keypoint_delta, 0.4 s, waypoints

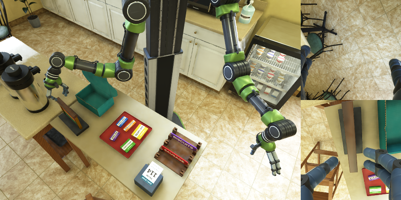R -526 874 741, -1 100 -2, 67 2 74, 42, tips 0 -30 146, 12 29 147, -12 29 146. L 551 921 367, 14 88 -46, -26 48 84, 126, tips 0 75 145, 12 -74 147, -12 -74 147. Base. Camera 1977, 0 77 63, 100 0 0

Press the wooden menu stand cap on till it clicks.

done
